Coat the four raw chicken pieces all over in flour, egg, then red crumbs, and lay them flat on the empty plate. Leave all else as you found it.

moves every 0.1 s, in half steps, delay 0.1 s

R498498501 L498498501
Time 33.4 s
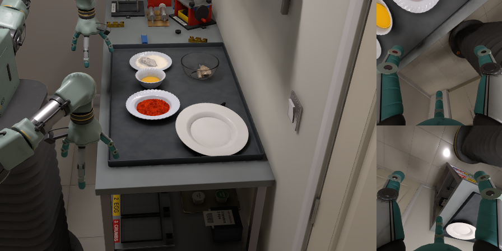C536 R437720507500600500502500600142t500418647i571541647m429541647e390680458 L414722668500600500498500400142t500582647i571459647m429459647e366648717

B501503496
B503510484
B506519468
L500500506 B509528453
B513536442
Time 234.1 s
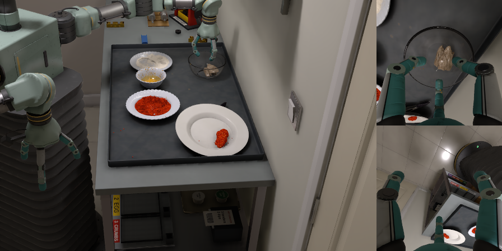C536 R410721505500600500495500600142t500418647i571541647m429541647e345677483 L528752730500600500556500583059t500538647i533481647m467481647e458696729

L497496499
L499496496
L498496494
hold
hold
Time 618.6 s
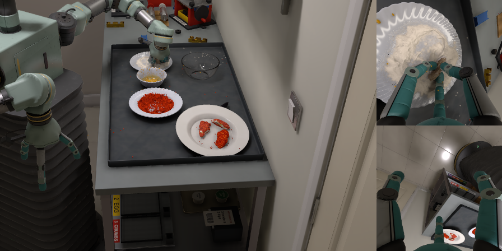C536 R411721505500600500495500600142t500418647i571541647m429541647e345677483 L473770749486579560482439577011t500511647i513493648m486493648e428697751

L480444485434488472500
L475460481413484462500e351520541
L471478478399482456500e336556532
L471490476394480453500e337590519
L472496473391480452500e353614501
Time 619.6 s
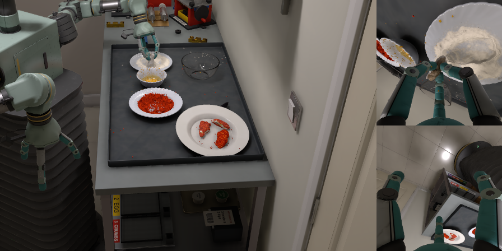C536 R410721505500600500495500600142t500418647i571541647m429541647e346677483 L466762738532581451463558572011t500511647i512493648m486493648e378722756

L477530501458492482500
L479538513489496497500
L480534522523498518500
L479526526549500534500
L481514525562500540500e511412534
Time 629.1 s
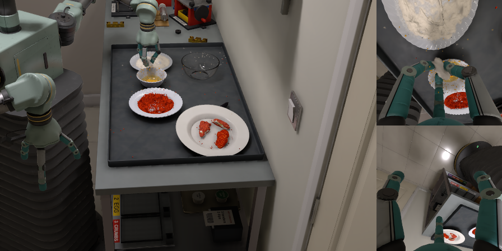C536 R411721505500600500495500600142t500418647i571541647m429541647e346677483 L466756715500600500596500529018t500516648i515491647m485490647e410690757

L517530444
L506548473499502498500
L501562489
L497558499
L498548501
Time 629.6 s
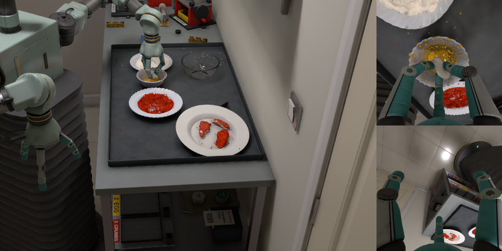C536 R410721505500600500495500600142t500418647i571541647m429541647e345677483 L470763703500600500596500526018t500516648i515491647m485490647e422693753

L498534501
L497526499
L497518499
L496510499e506510498
L491504499
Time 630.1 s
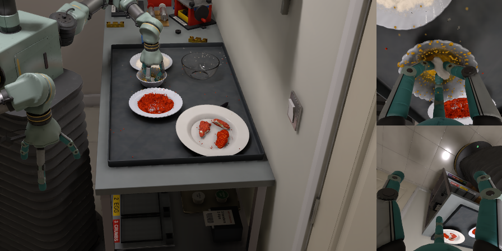C536 R410721505500600500495500600142t500418647i571541647m429541647e345677483 L470771703500600500596500526018t500516648i515491647m485490647e423694753

L489502497
L491502499
L499500503
L506500504
L510500505
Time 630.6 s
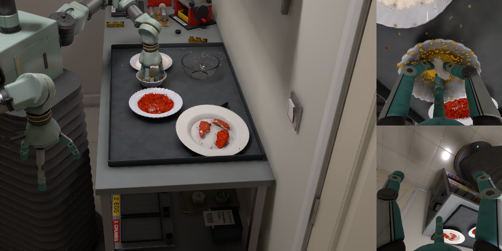C536 R410721505500600500495500600142t500418647i571541647m429541647e346677483 L469771702501600500596499526018t500515648i515491647m485491647e423695753

hold
hold
hold
hold
hold
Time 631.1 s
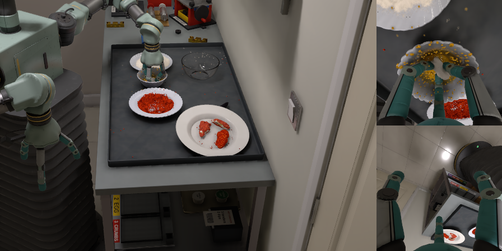C536 R410721505500600500495500600142t500418647i571541647m429541647e346677483 L470771703500600500596500526017t500515647i515491647m485490647e424695753

hold
L498496501
L498486501
L498468501
L500448500
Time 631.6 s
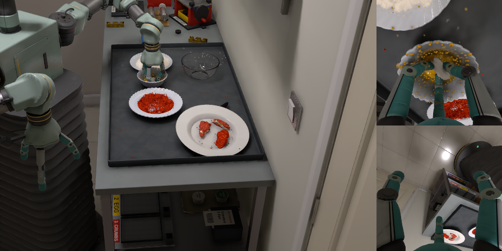C536 R410721505500600500495500600142t500418647i571541647m429541647e346677483 L470771703500600500596500526017t500515648i515491647m485490647e424695753

L500426494
L504416480500502500500
L514430447500504500500
L526454413500506500500
L535478383501508502500
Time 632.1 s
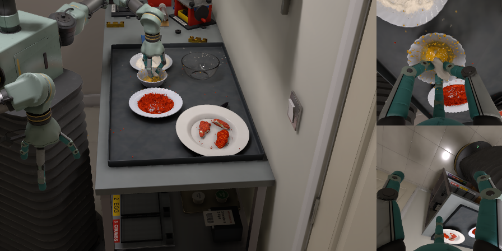C536 R410720505500600500495500600142t500418647i571541647m429541647e345677483 L471759700501600500597499526017t500515648i515491647m485490647e424694752

L541492366501510502500
L543496357500510500500
L541500358499510498500e628532398
L537514372499510498500
L530532393500508500500
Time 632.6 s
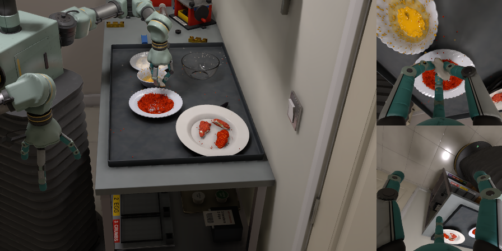C536 R411721505500600500495500600142t500418647i571541647m429541647e346677483 L480756674500600500598500519017t500515648i515491647m485490647e449701738

L520554428500506500500
L510570461
L504568486
L501554497
L504530501
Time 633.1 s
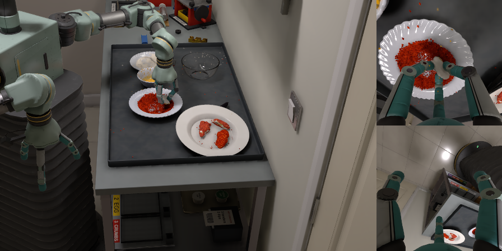C536 R410721505500600500495500600142t500418647i571541647m429541647e345678483 L484767660500600501599500516017t500515648i515491647m485490647e460707726

L507508502
L503498501
L489496499
L473500496
L460504494
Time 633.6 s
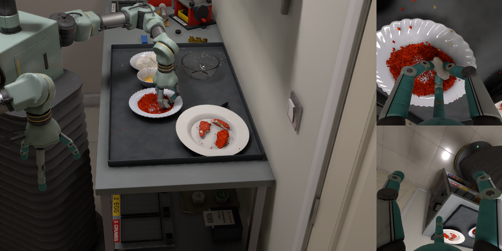C536 R410721505500600500495500600142t500418647i571541647m429541647e345678483 L485770660500600500599500515017t500515648i515491647m485490647e460708726

L460504494
L467502496t500496498m504503498
L478500499t500500499i499501499m501501499
Lt500508499i505497499m495498499
Lt500512499i509495499m491496499
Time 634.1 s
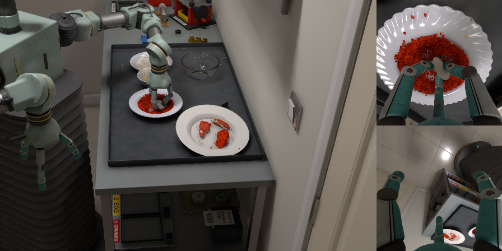C536 R410721505500600500495500600142t500418647i571541647m429541647e345678483 L479771659500600500599500515019t500516648i515491647m485490647e459709726

Lt500511499i509495500m491496500
Li507497500
Li503499500
Lm499499500
hold
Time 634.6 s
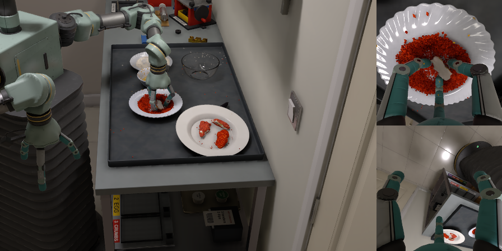C536 R410721505500600500495500600142t500418647i571541647m429541647e345678483 L478771659500600500599500515042t500529647i525486647m475486647e459709726

hold
hold
hold
L498476494
L496454489
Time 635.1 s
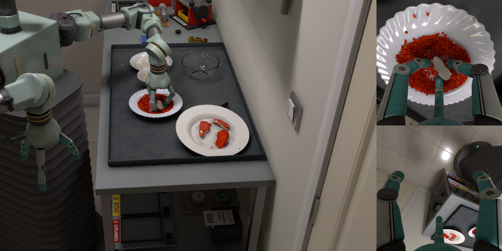C536 R410721505500600500495500600142t500418647i571541647m429541647e345678483 L478771659500600500599500515042t500529647i525486647m475485647e459709726

L496432476
L494428468
L495444472
hold
hold
